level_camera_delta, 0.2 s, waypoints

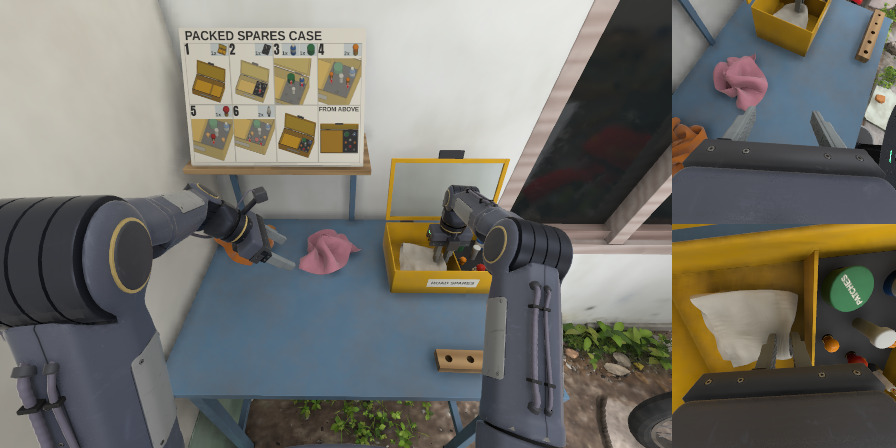R 321 653 582, 0 100 0, 100 0 -1, 20. L -122 491 456, 60 77 22, 35 0 -94, 79. Base. Head 0 41. Camera 697, 0 66 75, 100 0 0

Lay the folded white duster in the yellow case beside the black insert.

R499485500 L500500500 B500500500
